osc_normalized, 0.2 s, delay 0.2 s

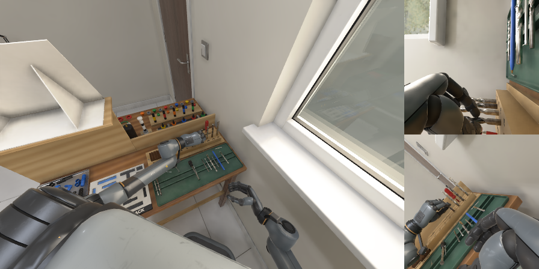R 363 -19 57, -9 98 -17, 99 6 -16, 30, tips 17 23 123, 26 70 125, 6 70 124, -15 70 121. L 606 209 81, 88 -5 -47, -18 88 -44, 0, tips 16 -36 124, 25 -59 125, 6 -45 63, -14 -43 56. Base. Head 20 48. Camera 124 27 666, 63 23 -74, 34 -94 0

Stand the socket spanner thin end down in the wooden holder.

[0.000, 0.000, 0.000, 0.000, 0.000, 0.000, 0.36, 0.000, 0.000, 0.000, 0.000, 0.000, 0.000, 0.000, 0.000, 0.000, 0.000, 0.000, 0.000, 0.000, 0.000, 0.000, 0.000, 0.000, 0.000, 0.90, 0.000, 0.010, 0.000, 0.000, 0.000, 0.000, 0.000, 0.010, 0.038, -0.001, 0.007, 0.026, 0.000, 0.000, 0.000, 0.000, 0.000]
